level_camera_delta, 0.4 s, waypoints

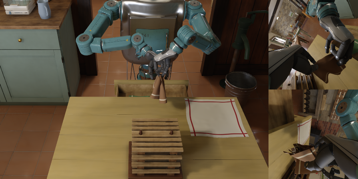R 127 815 1123, 1 54 -84, 100 -1 0, 34, tips 15 13 124, 15 80 125, 6 43 74. L 130 761 1066, 0 97 -24, 100 0 -2, 0, tips 15 -40 122, 16 -54 124, 6 -45 63. Base. Camera 1779, 0 62 78, 100 0 0

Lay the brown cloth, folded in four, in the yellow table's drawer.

R490488518500500500507t500496500i500504500m500501499 L503499500500504499500t501487495i502512495m500501500 B500500500
